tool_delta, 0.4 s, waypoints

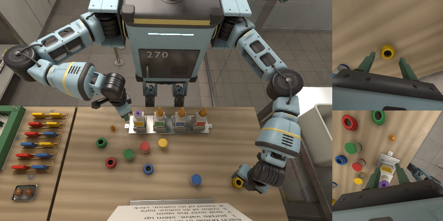R -159 707 364, 0 100 0, -58 0 82, 42. L 363 802 97, 0 100 0, 78 0 -63, 68. Base. Camera 863, 4 88 48, 100 -4 0

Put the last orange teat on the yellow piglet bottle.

R567540568499501470500 L500500499
